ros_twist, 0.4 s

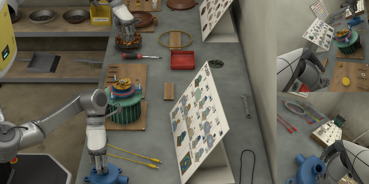R 554 -429 89, 0 0 -100, 8 -100 0, 43, tips 14 21 134, 26 81 135, 7 81 135, -11 43 71. L 583 232 225, 0 0 -100, -70 71 0, 10, tips 15 -32 134, 17 -69 136, 7 -47 80, -11 -43 71. Base. Camera 798 -1569 1246, -7 80 -59, 100 6 -4

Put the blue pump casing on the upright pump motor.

right_twist: {linear: {x: 0.004, y: -0.001, z: -0.065}, angular: {x: 0.00, y: 0.00, z: 0.00}}
right_gripper: {position: 0.043}
right_thumb: {thumb_x: 0.000, thumb_y: 0.000, thumb_z: 0.000}
right_index: {index_x: 0.000, index_y: 0.000, index_z: 0.000}
right_middle: {middle_x: 0.000, middle_y: 0.000, middle_z: 0.000}
right_ring: {ring_x: 0.000, ring_y: 0.000, ring_z: 0.000}
left_twist: {linear: {x: 0.000, y: 0.000, z: 0.000}, angular: {x: 0.00, y: 0.00, z: 0.00}}
left_gripper: {position: 0.010}
left_thumb: {thumb_x: 0.000, thumb_y: 0.000, thumb_z: 0.000}
left_index: {index_x: 0.000, index_y: 0.000, index_z: 0.000}
left_middle: {middle_x: 0.000, middle_y: 0.000, middle_z: 0.000}
left_ring: {ring_x: 0.000, ring_y: 0.000, ring_z: 0.000}
cmd_vel: {linear: {x: 0.000, y: 0.000}, angular: {z: 0.000}}
